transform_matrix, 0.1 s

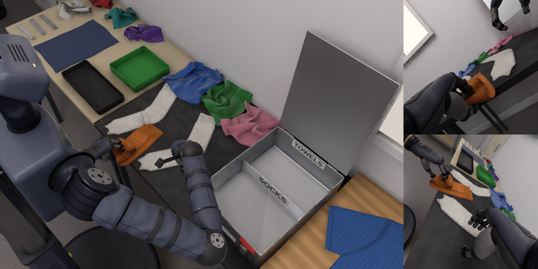R 422 -112 904, 0 0 -100, 36 93 0, 53, tips 15 13 124, 21 81 125, 4 81 125, -12 81 122, -27 82 109. L 306 139 816, 56 -1 -83, -83 2 -56, 19, tips 15 -31 124, 21 -64 125, 4 -65 125, -13 -60 122, -27 -61 109. Base. Camera -26 -738 2062, 41 46 -79, 73 -68 -1
right matrix: -0.932 0.362 0.005 0.422 0.362 0.932 -0.001 -0.112 -0.005 0.001 -1.000 0.904; gripper: 0.053; thumb: 0.015 0.013 0.124; index: 0.021 0.081 0.125; middle: 0.004 0.081 0.125; ring: -0.012 0.081 0.122; little: -0.027 0.082 0.109
left matrix: -0.022 -0.828 0.560 0.306 -1.000 0.021 -0.008 0.139 -0.005 -0.560 -0.828 0.816; gripper: 0.019; thumb: 0.015 -0.031 0.124; index: 0.021 -0.064 0.125; middle: 0.004 -0.065 0.125; ring: -0.013 -0.060 0.122; little: -0.027 -0.061 0.109
base: 0.000 0.000 0.000

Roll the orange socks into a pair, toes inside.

right matrix: -0.932 0.362 0.004 0.423 0.362 0.932 -0.001 -0.112 -0.004 0.001 -1.000 0.904; middle: 0.004 0.080 0.125; ring: -0.012 0.081 0.121
left matrix: -0.014 -0.852 0.523 0.308 -1.000 0.012 -0.006 0.140 -0.001 -0.523 -0.852 0.816; gripper: 0.015; thumb: 0.015 -0.034 0.124; index: 0.021 -0.063 0.125; middle: 0.004 -0.064 0.125; ring: -0.012 -0.059 0.122
